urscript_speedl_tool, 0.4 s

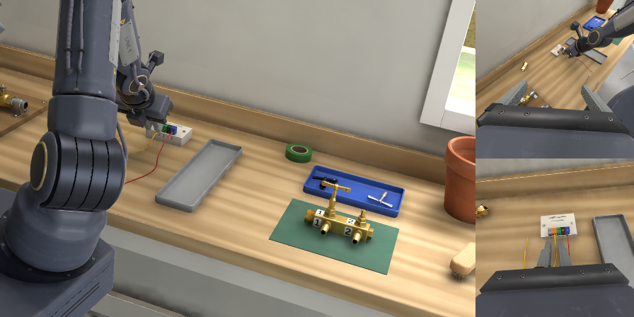R -101 642 1390, 22 75 62, 94 0 -33, 13. L -415 418 1319, 68 67 31, 34 9 -94, 110. Camera 697, 6 45 89, 99 -13 0

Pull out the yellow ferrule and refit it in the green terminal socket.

speedl(in_tool([-0.001, 0.001, 0.060, 0.00, 0.00, 0.00]), a=5) # right
rq_move(224) # right
speedl(in_tool([0.000, 0.000, 0.000, 0.00, 0.00, 0.00]), a=5) # left
rq_move(0) # left
